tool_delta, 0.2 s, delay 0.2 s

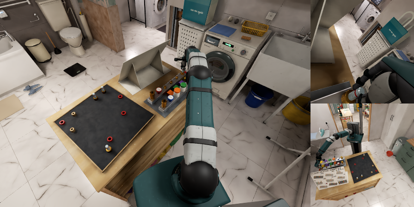R 215 676 873, 0 100 0, 13 0 99, 0, tips 6 37 124, 25 53 126, 7 45 69. Base. Head -18 52. Camera 778, 0 79 62, 100 0 0

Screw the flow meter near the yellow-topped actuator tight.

R500500500500500500500t514512495i495488494m500500500 B500500500
